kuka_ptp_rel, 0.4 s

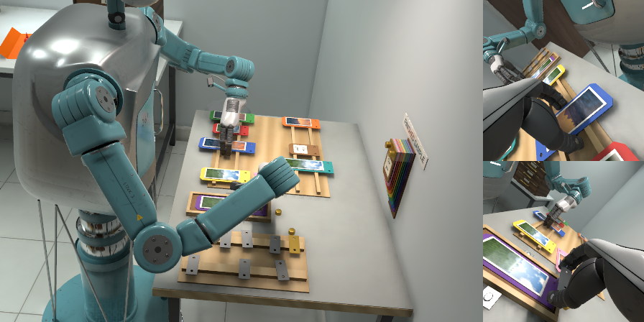R joints 41 28 -27 103 82 -86 -44, 444 -102 44, -7 21 -97, 5 98 21, 45, tips 15 17 125, 21 77 126, 4 78 125. L joints 29 53 -32 128 82 -77 -40, 338 169 17, 0 -1 -100, 2 100 -1, 65, tips 15 -7 125, 21 -87 126, 4 -87 126. Torso joints 271. Base. Camera 390 -1080 808, 0 83 -56, 100 5 7

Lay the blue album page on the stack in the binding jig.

R: PTP_REL {A1 -0.60, A2 0.01, A3 0.36, A4 -0.08, A5 0.32, A6 0.54, A7 -0.58}
R: GRIP(44.0)
L: GRIP(65.0)
